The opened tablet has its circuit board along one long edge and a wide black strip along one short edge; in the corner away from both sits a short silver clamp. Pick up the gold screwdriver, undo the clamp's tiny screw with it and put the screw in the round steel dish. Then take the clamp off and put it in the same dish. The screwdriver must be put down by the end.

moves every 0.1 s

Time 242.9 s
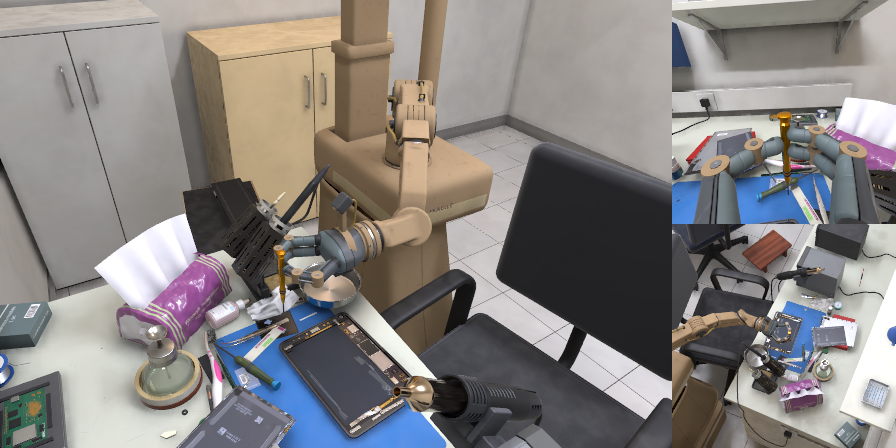C534 R480608380414499450450500586002t500493607i510509610m490509610e535585456

R500499499
hold
hold
R502498499504499499500
R504496499508497498500
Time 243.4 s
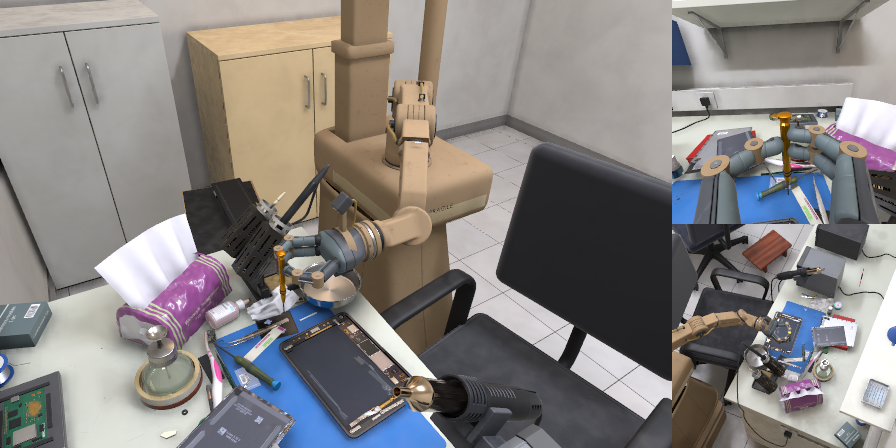C534 R480607379414500450450499586002t500493607i510509610m490509610e535584456

R507495501512496497500
R509495503515495496500
R511498506518494495500
R513501510520493495500
R514504514521493495500
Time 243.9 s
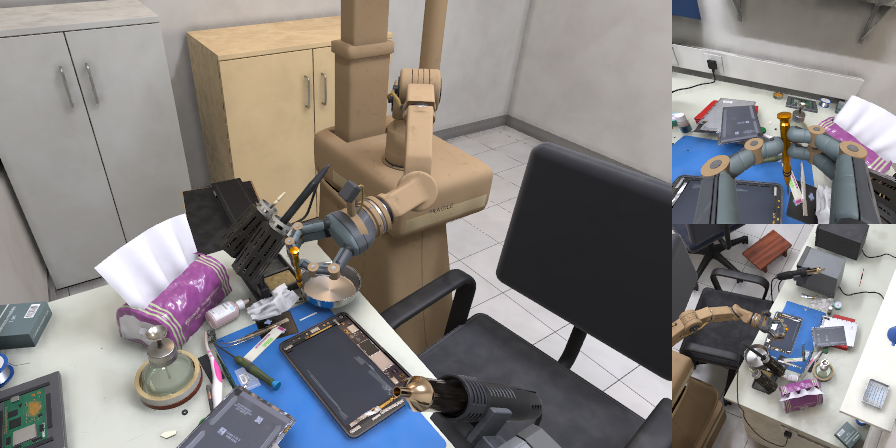C534 R486606382421523444439478576002t500493607i510509610m490509610e536569461

R513507518521493495500
R512510521521492495500
R512512523521492495500
R512514524521492495500
R512516526521491496500
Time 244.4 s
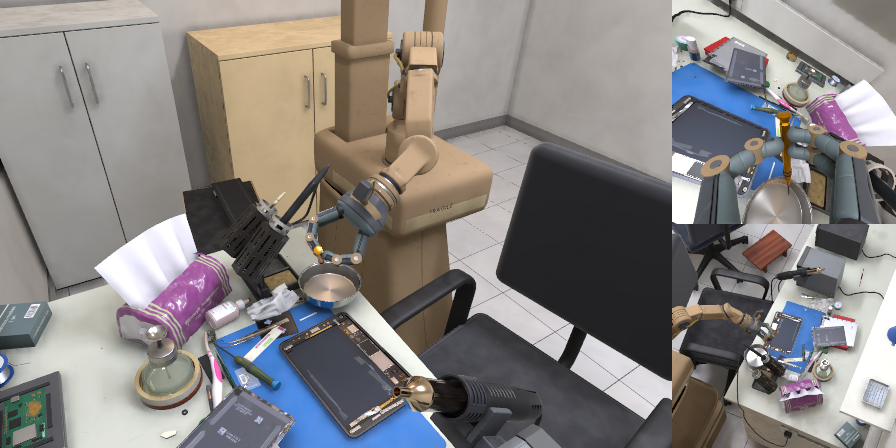C534 R494612394432551447426458553002t500493607i510509610m490509610e537556469

R510517528521491496500
R509518530521490496500
R508519531520489496500
R507520531520489496500
R505520532519489497500
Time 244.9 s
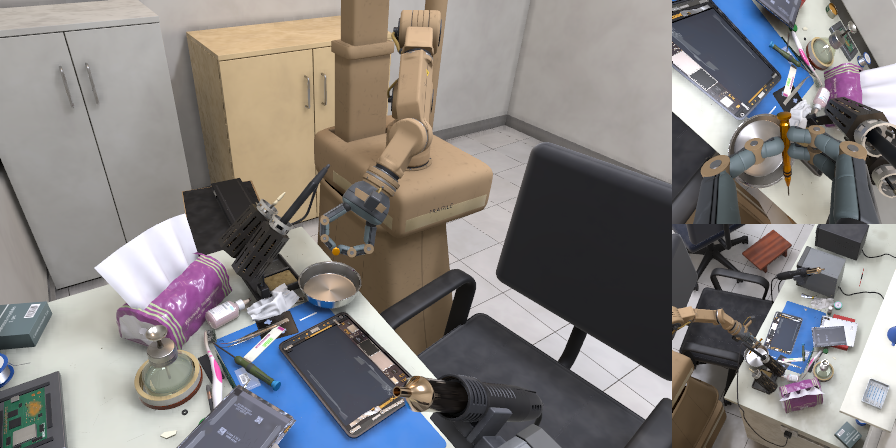C534 R499623411446573458416449518002t500493607i510509610m490509610e536549476

R504519532519488497500
R502519533519487497500
R500518533518486498500
R498518534518485498500
R497517534517485498500
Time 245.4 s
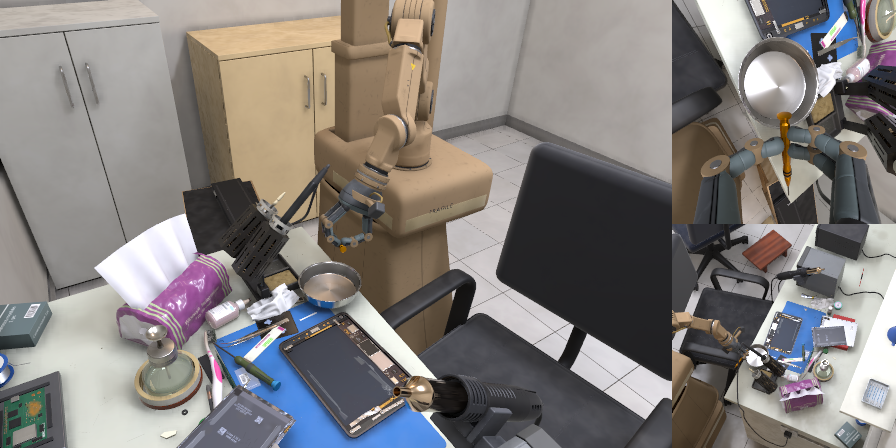C534 R500633429459587473415453478002t500493607i510509610m490509610e534546481

R495516534516484499500
R494515531515484499500
R492516517510491499500
R490517502
R489516495
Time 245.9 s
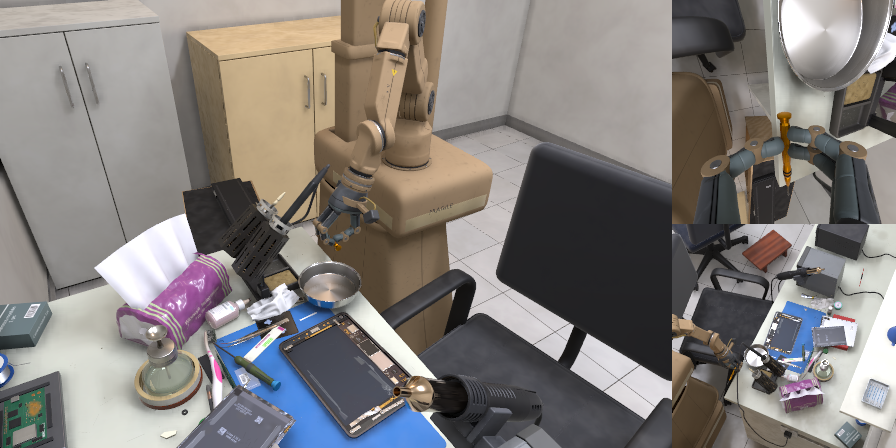C534 R497641441465592483421461452002t500493607i510509610m490509610e529547481

R490513494500500500500
R493511495
R494509496
R495506497
R497504498
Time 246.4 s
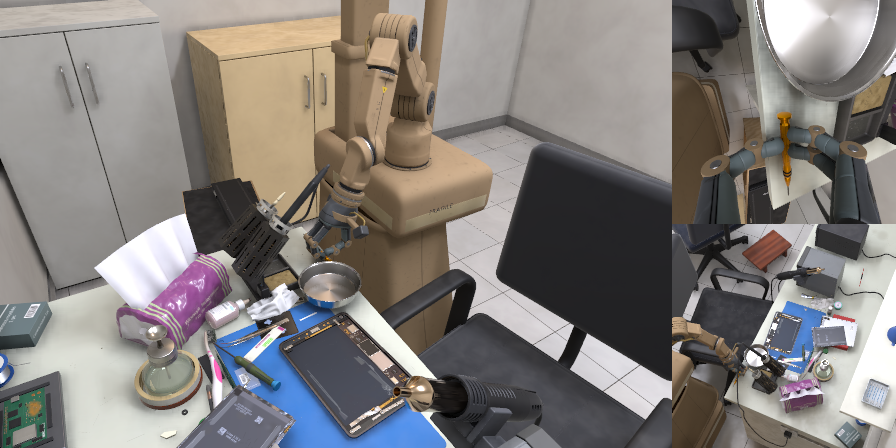C534 R493647439465592483421461452002t500493607i510509610m490509610e525551477

R499502498
hold
hold
hold
R500501500
R500502500
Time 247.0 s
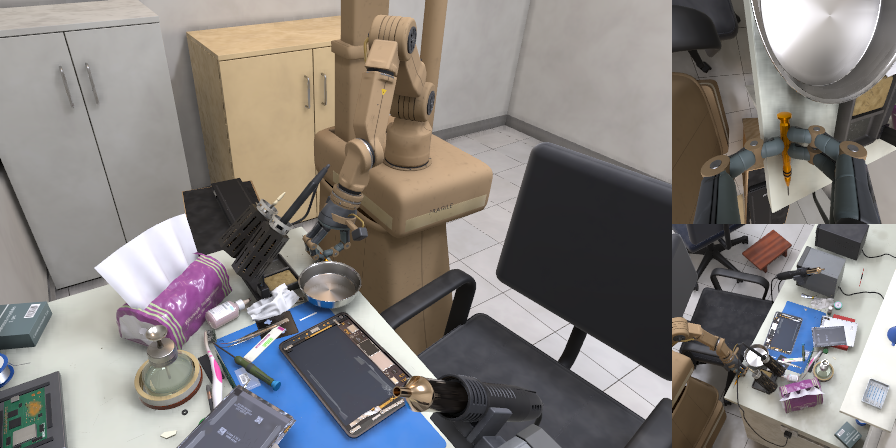C534 R492648439465592482421461452002t500493607i510509610m490509610e525552476

R500502499
R500501499
hold
hold
Rt500509493i500494497m500493497
Rt500499500i500499500m500499500
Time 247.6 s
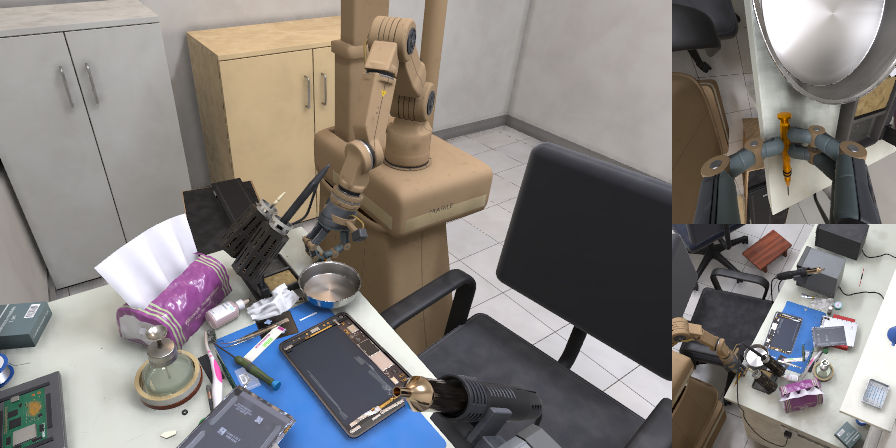C534 R492648439465592483421461452002t500493607i510509610m490509610e525552476

Ri500501500m500501500
Rt500499499i500502500m500502500
Rt500498499i500503500m500503500
Rt500497500i500503500m500503500
Rt500492500i500505499m500505499
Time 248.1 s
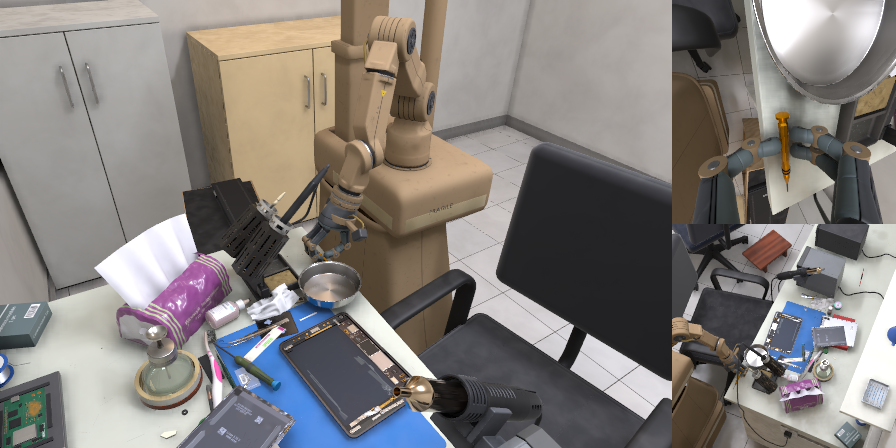C534 R492648439465592483421461452008t500490607i510512610m490512611e525552476

Rt500492501i500503499m500503499
Rt500493502m500502499
Rt500495502
Rt500496503
R499500499t500496503
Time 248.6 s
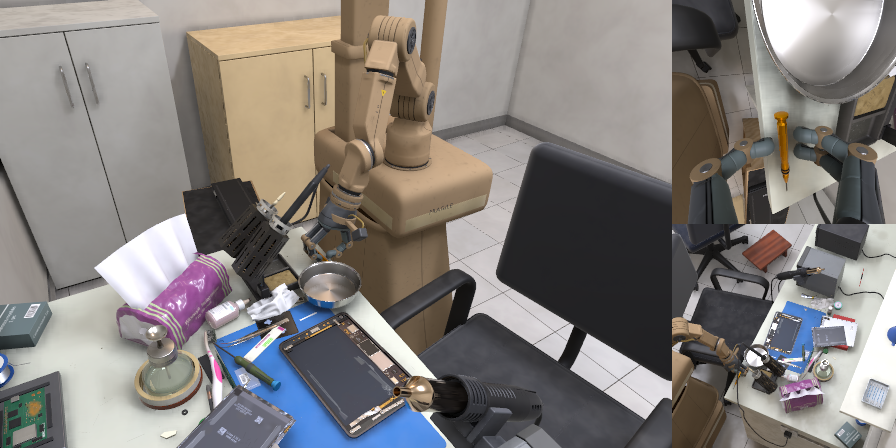C534 R492648439465592482421461452016t500484606i510515609m490515610e525552476

hold
R499500498t500497503
Rt500497503
R498500498
Rt500498503
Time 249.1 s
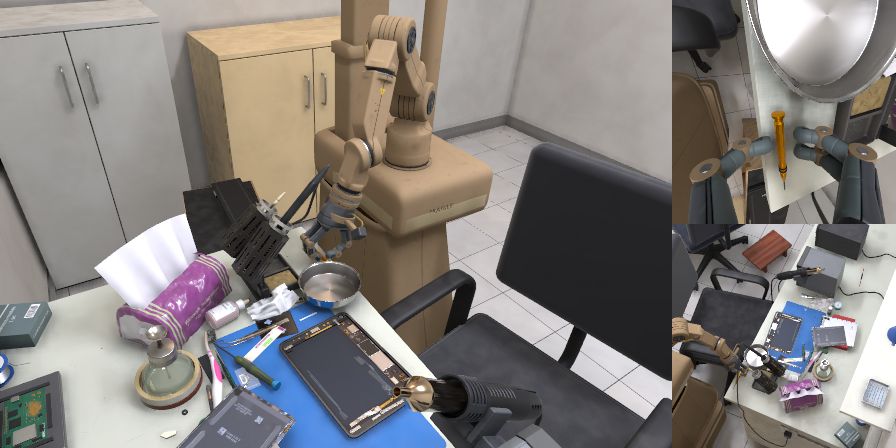C534 R492648439465592482421461452018t500482608i510515609m490515610e525552476

hold
Rt500500502
hold
hold
Rt500500501
R500498499t500500501
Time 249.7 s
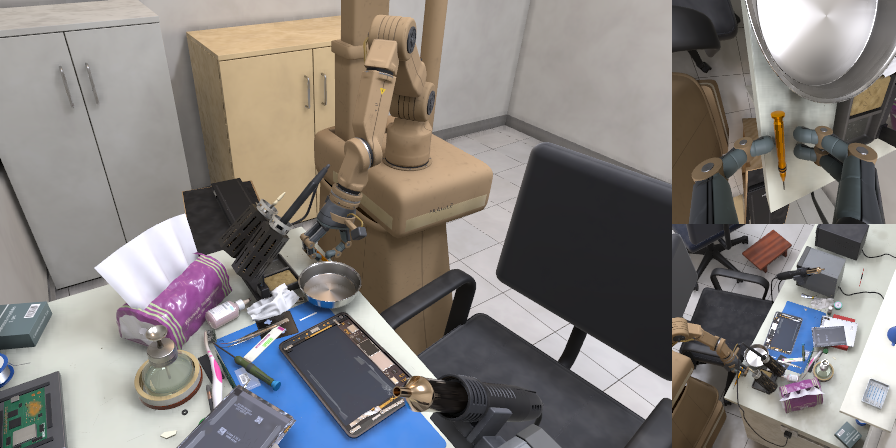C534 R492647439465592482421461452017t500483609i510515609m490515610e525552476

R503490501
R507484501t500501500
R512483499t500501499
R519485497
R527486493t500501499
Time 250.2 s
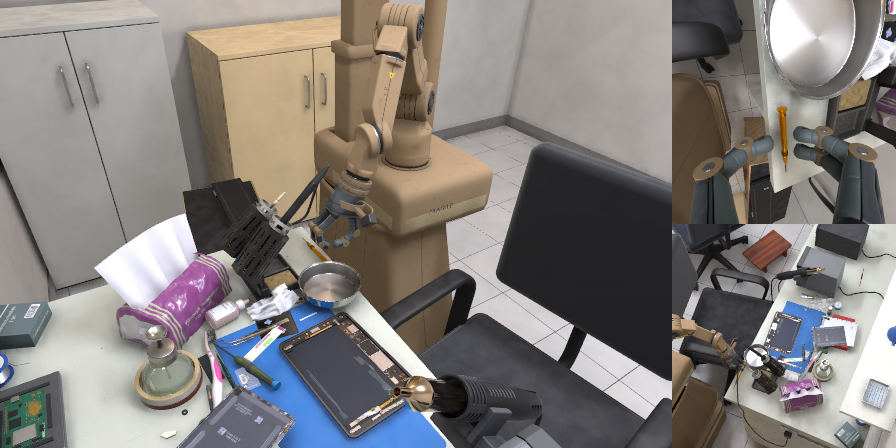C534 R497640439465592482421461452017t500484609i510515609m490515610e530547480

R528488491
R523491493t500500499
R515494495
hold
hold
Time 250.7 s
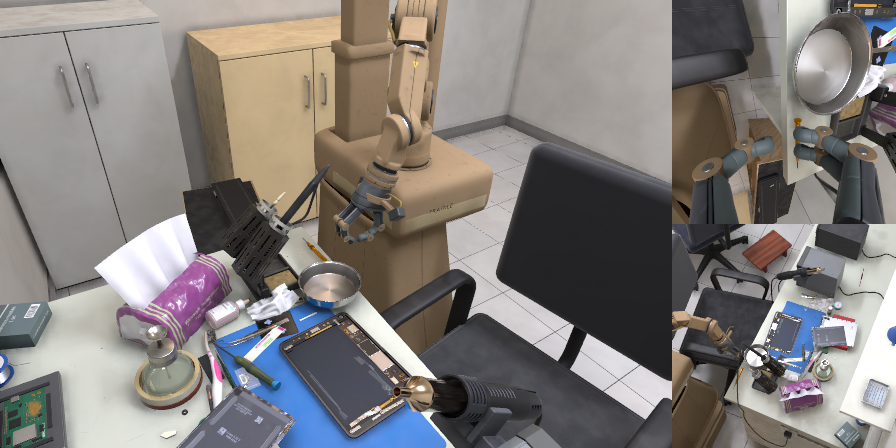C534 R508635436465592482421461452016t500484608i510515609m490515610e535545482

hold
hold
hold
R500501499
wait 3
R500500498
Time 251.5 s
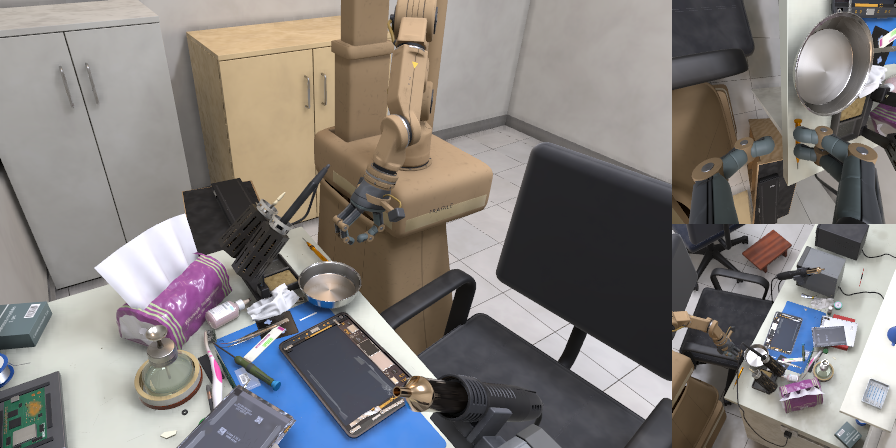C534 R508635435465592482421461452016t500484608i510515609m490515610e535545482

R498499495499500501500
R496498489496500502500
R494496481493500502500
R492494472490499503500
R491492466487499503500
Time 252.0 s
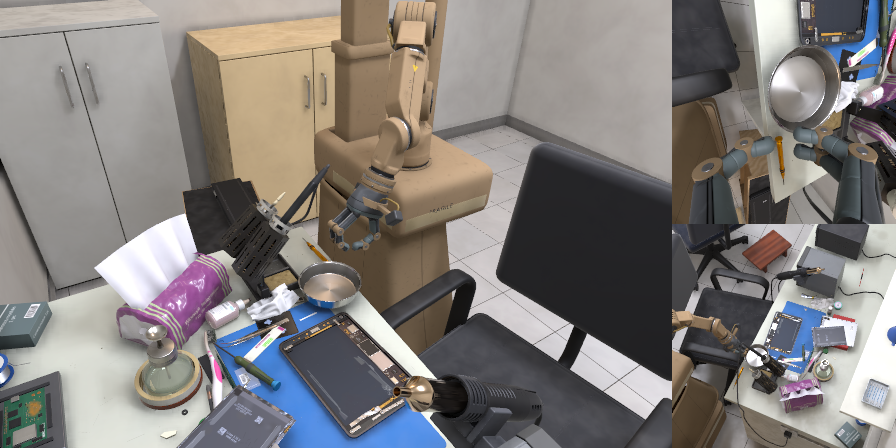C534 R505634427462589474423454456016t500484608i510515609m490515610e535547480

R492490460485498503500
R494488455483497502500
R497486450481495501500
R500485449480494499500
R504485449481493497500
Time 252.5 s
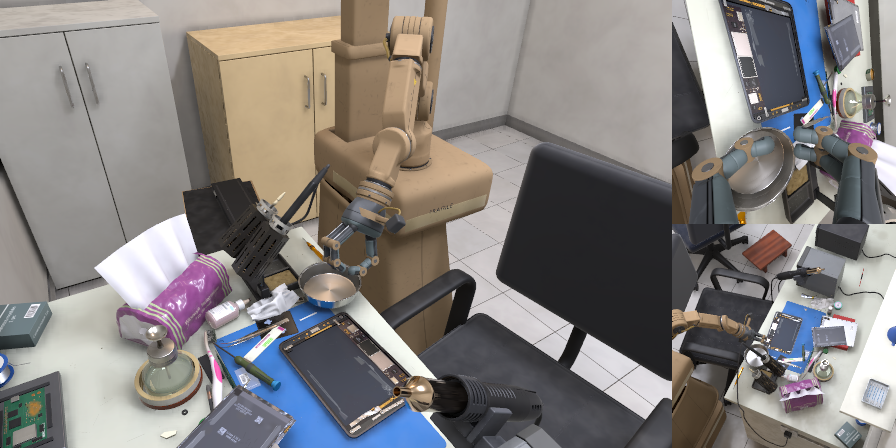C534 R503627402463575445426440469016t500484608i510515609m490515610e533552474

R509486452483491495500
R512488455486490493500
R514492461489489492500
R514497467493489492500
R512502474497490493500e494518488
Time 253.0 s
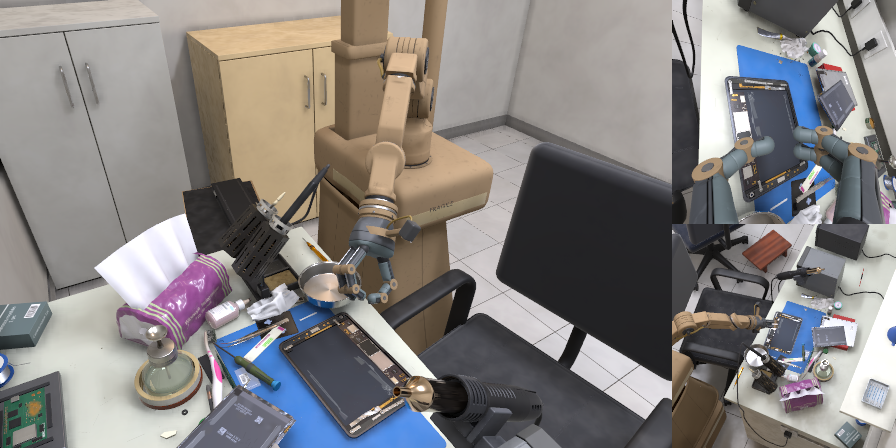C534 R510623379485564424424444468016t500484608i510515609m490515610e530559467

R509507480501492494500
R505512488505495494500
R498515494508498497500
R492518498509501499500
R486518502509504501500
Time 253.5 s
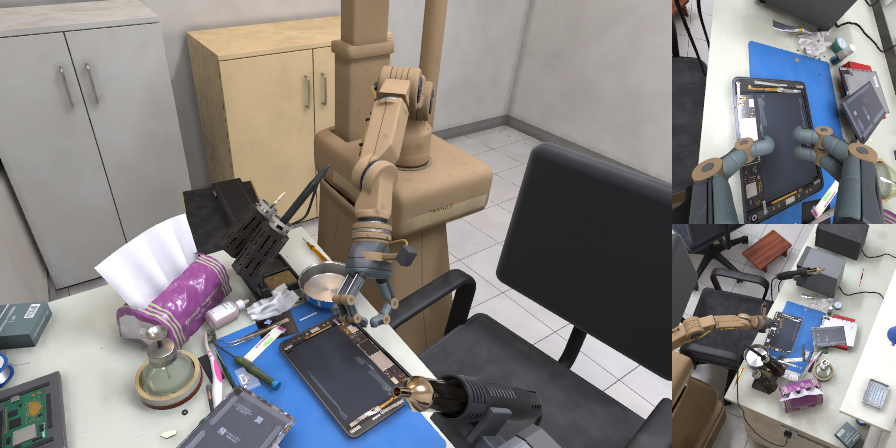C534 R510631375493573432422453458016t500484608i510515609m490515610e528570462

R482516505509507503500
R478514506509509505500
R476511507507509506500
R476508507505510506500
R478505506504510506500
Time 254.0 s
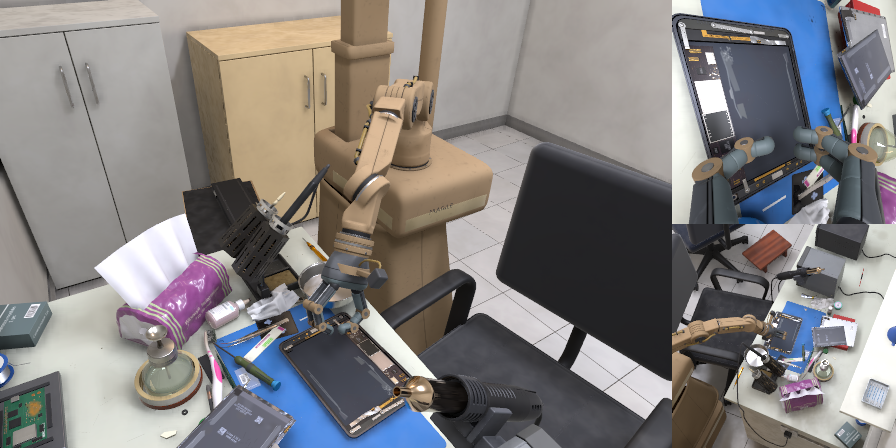C534 R497638379475580445420452465016t500484608i510515609m490515610e526578459

R481503505503509506500
R485501504502507505500
R489500503501505503500
R494500501500503502500
R498500500
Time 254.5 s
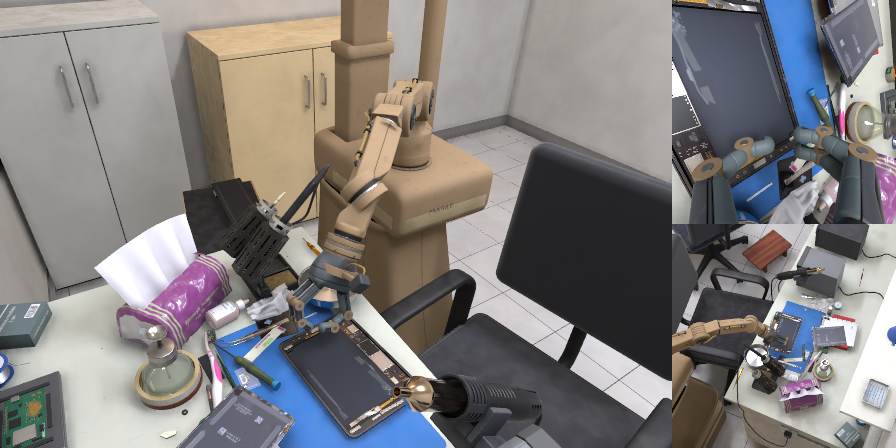C534 R491638381465579450420447472016t500484608i510515609m490515610e526581459

hold
hold
R499503499t500503500i500497500m500497500
R499507499t500505500i500495500m500495500
R499509499
R500510500t500503498i500497498m500497498
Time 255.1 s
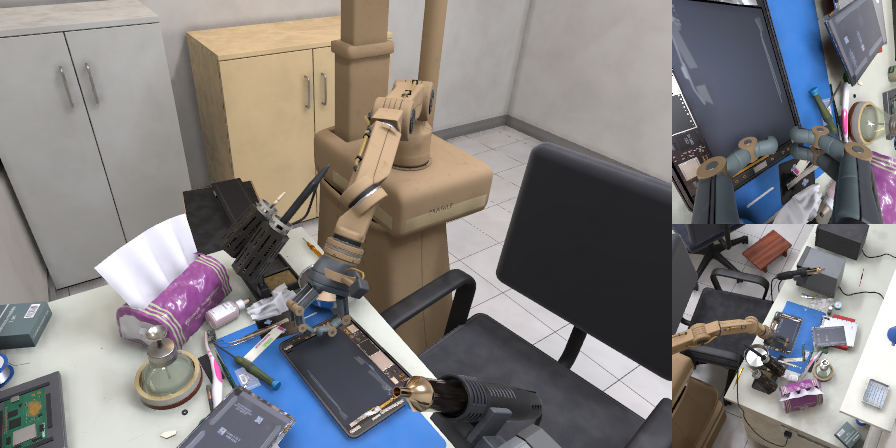C534 R490641380465579450420447472009t500488608i510511609m490511610e525584458

R500509500t500501500i500498500m500498500
R500507500t500501499i500498499m500497499
R500505500t500505497i500495497m500494497
R500504500t500501500i500499500m500499500
Rt500499502i500501501m500502501
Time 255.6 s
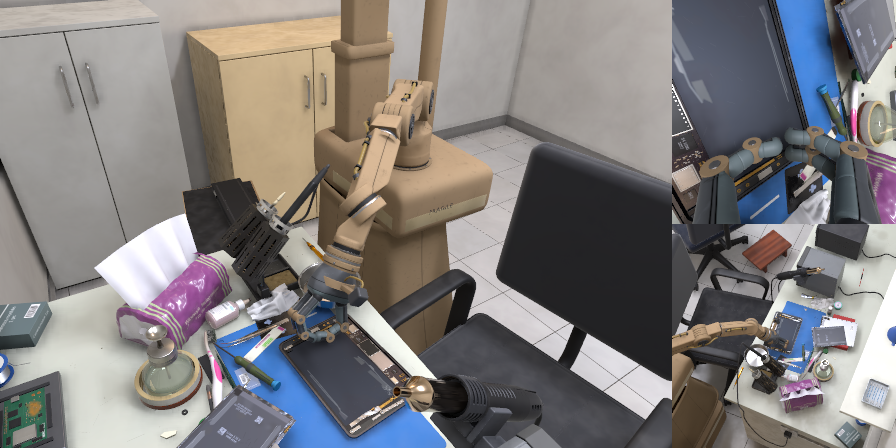C534 R490644381465579450420447472001t500492606i510507607m490507607e525586458

hold
hold
hold
hold
R501500500
hold
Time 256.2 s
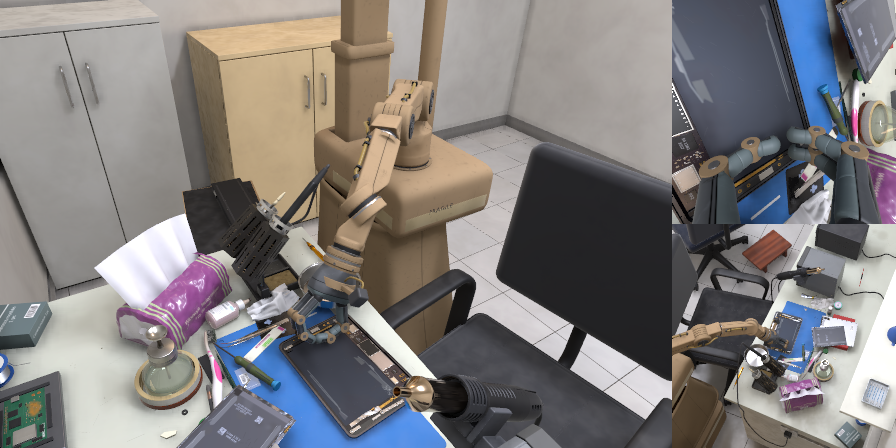C534 R490644381465579450420447472006t500489609i510509609m490510609e525586458

hold
hold
hold
R500501500
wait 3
R500501499
hold
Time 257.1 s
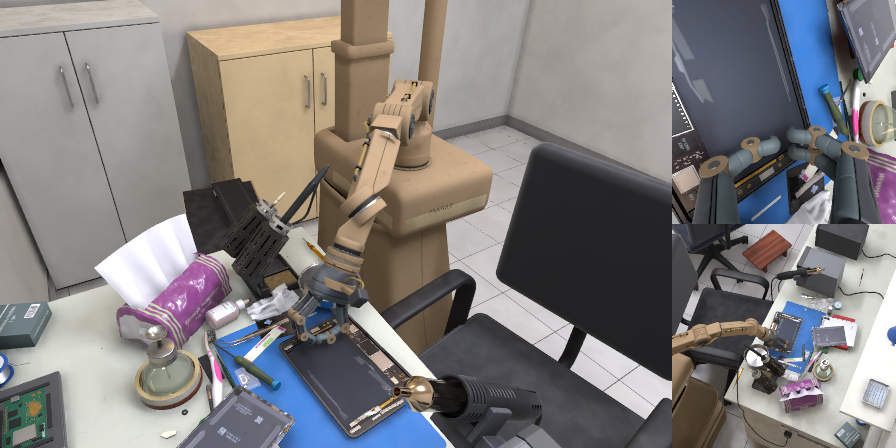C534 R490645381465579450420447472006t500489609i510509609m490510609e525586458

R500501500
hold
hold
R500501500
R501502500
R501502500
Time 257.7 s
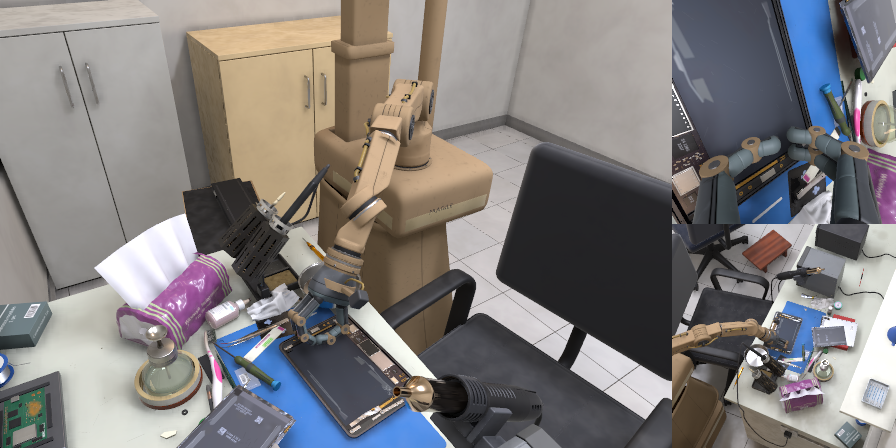C534 R490645381465579450420447472005t500490608i510509609m490510609e525586458

hold
Rt500499500
hold
hold
Rt500498501
R501501501
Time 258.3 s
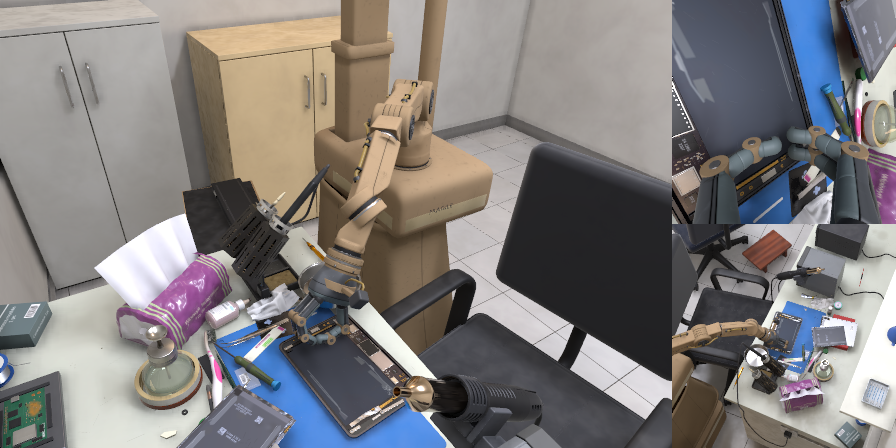C534 R490645381465579450420447472004t500491607i510509609m490510609e525586458

R502501502t500497501
R503501503
R504501504
R505501504t500497502
R506501505
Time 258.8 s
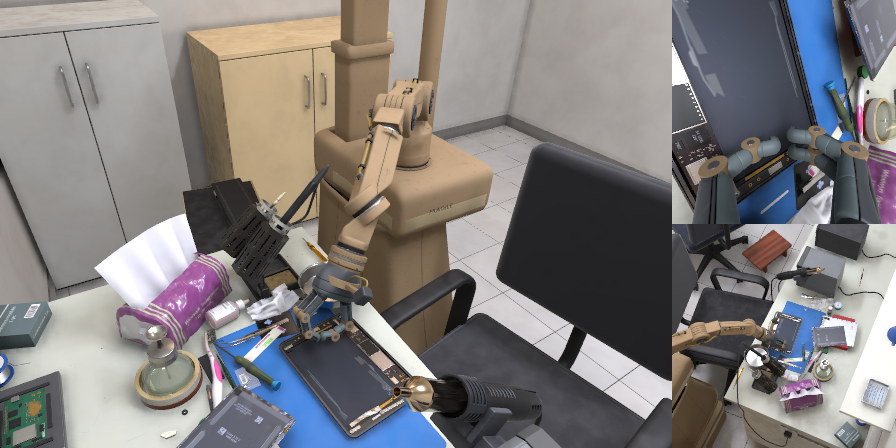C534 R492645383465579450420447472005t500490608i510509609m490510609e526581459

R507502505501500501500
R508502505
R508502505
R508502505
R508502506
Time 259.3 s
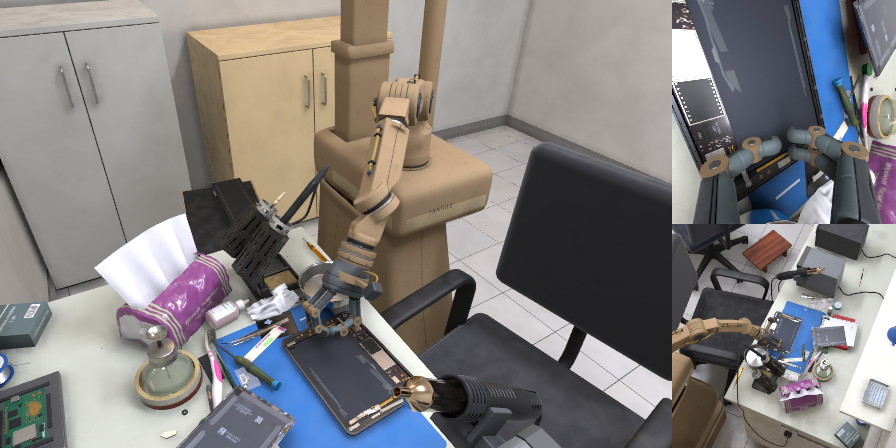C534 R496645385465579450420447472005t500490608i510509609m490510609e528576459

R508502505500500500500t500496502
R508502504
R509502504
R509502504t500495502
R509502503
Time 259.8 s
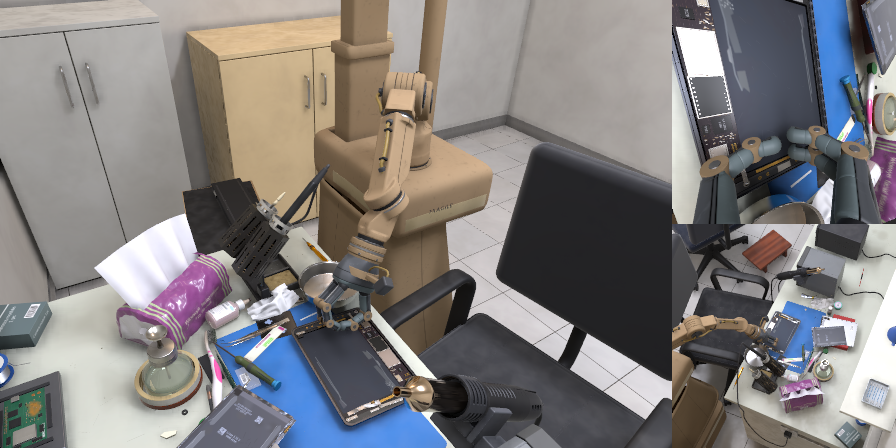C534 R500645388465579450420447472005t500490608i510509609m490510609e530572460

R509502503
R509502503
R508502502
R508502502t500496502
R509502502
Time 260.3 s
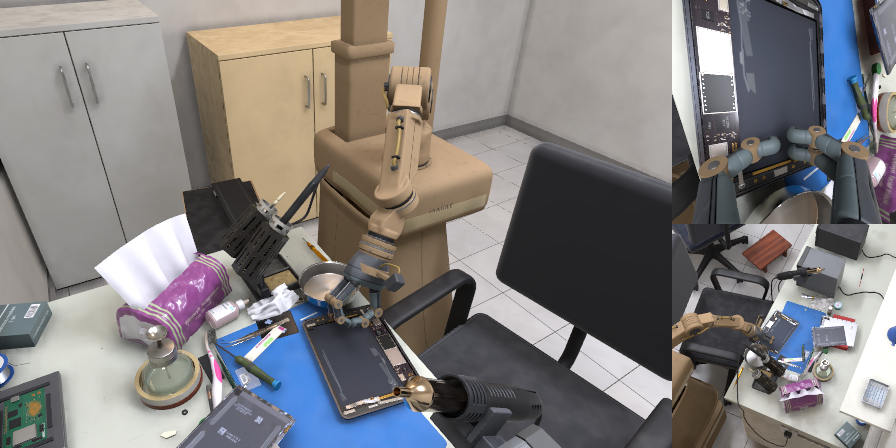C534 R505645390465579450420447472006t500489608i510509609m490510609e532570461

R509502501t500496502
R508502501
R506502500
R505502500
R504502499
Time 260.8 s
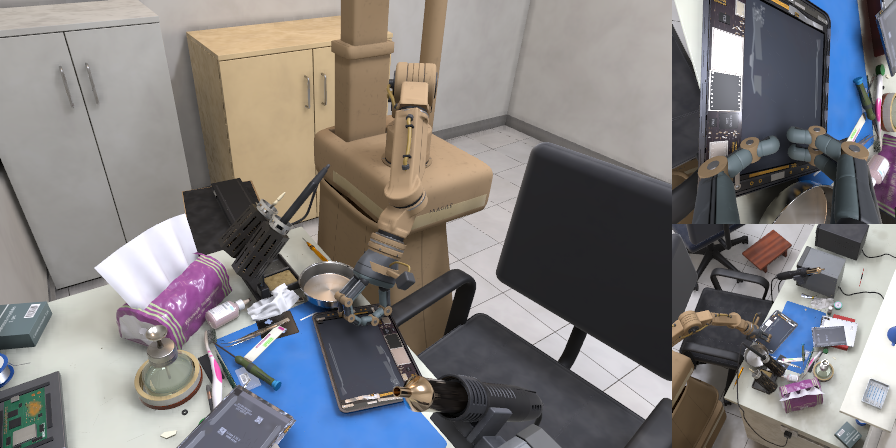C534 R508646391465579450420447472006t500489609i510509609m490510609e535568461

R503502499t500497501
hold
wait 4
R501502498t500497501
R502502498
R503502498
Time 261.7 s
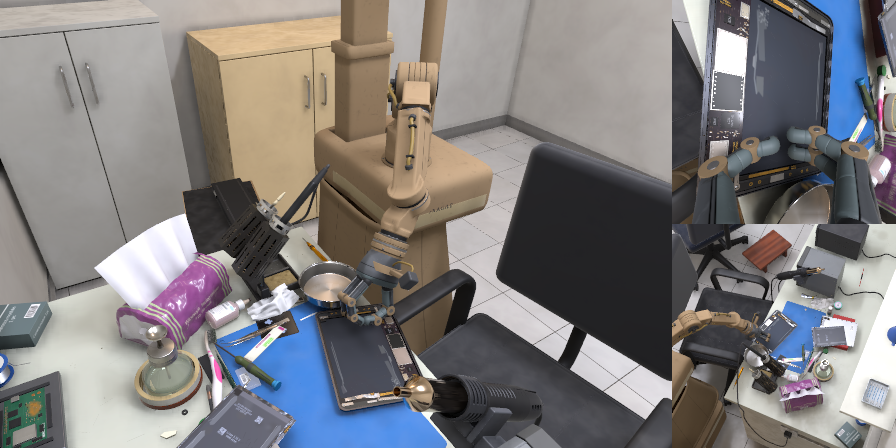C534 R510646392465580450420447472006t500489608i510509609m490510609e535568461

R504502498
R506502497500499500500t500498502
R508502497
R508502496499499501500
R509502496499498501500
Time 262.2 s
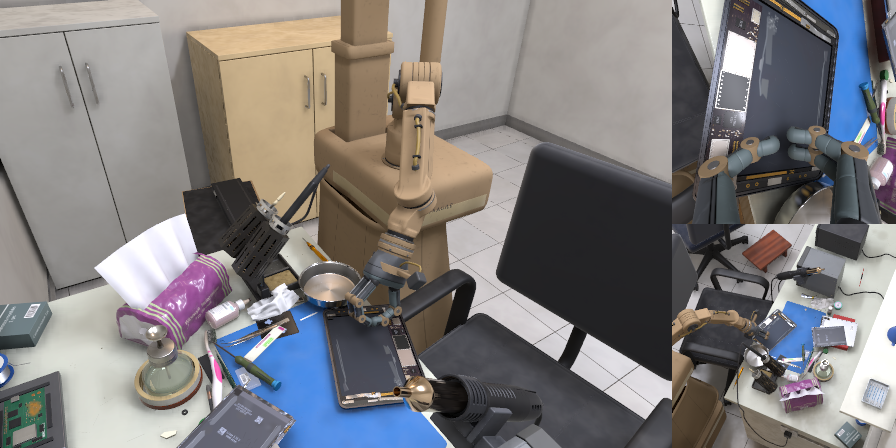C534 R513646391466579450420447471006t500489609i510509609m490510609e537568461

R509502496t500498501
R509502496500499500500
R509502495500499500500
R509502495499499500500
R508502495499498500500
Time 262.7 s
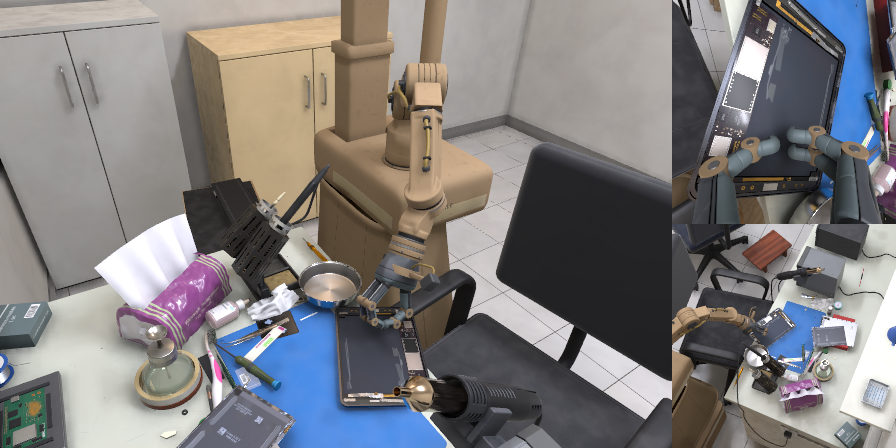C534 R517646390467579449421447469006t500489609i510509609m490510609e539568461

R508502495
R509502494500499500500
R509501494t500498500
R508501494499498501500
R508501493
